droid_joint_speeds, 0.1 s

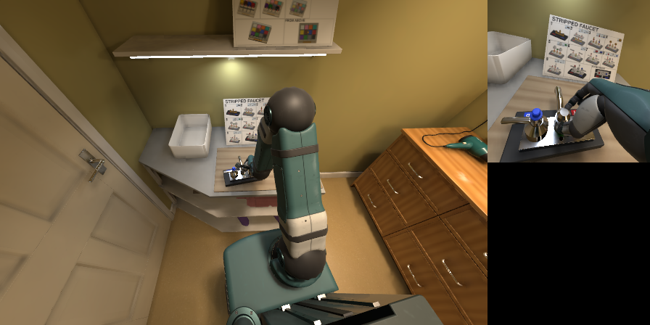R joints -1 33 137 -35 41, 533 46 106, 25 40 -88, 86 -50 1, 19, tips 15 23 125, 16 69 125, 7 45 63. Torso joints 655. Base. Head -12 52. Camera 14 157 821, 61 -13 -78, -21 -98 0

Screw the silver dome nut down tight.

[-0.10, -0.14, -0.37, 0.95, -1.95, 0.80, 0.000, 0.000, 0.000, 0.000, 0.000, 0.000, 0.000, -0.010, 0.026, -0.001, 0.000, 0.000, 0.00, 0.00, 0.00]
